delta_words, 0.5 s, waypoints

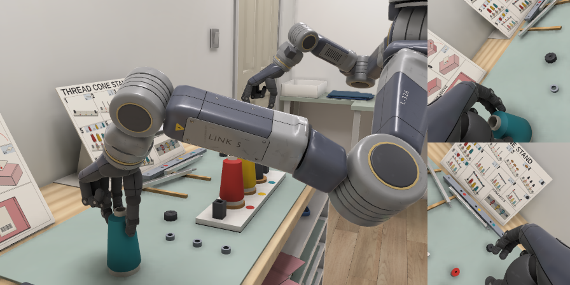R 138 202 1185, 0 100 0, -97 0 24, 35, tips 15 22 124, 24 72 126, 6 72 125, -10 40 66, -21 39 59. L -146 282 591, 0 100 0, 63 0 -78, 37, tips 15 -18 124, 24 -70 125, 6 -71 125, -10 -40 65, -21 -39 59. Base. Camera 372, 0 25 97, 100 0 0

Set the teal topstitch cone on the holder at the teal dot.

R right 0 close 1t500500500i500500499m500500500r500500501l500500500 L right 1 up 19 away 2 close 16t501488498i499504499m500505499r500500495l501499496 B500500500
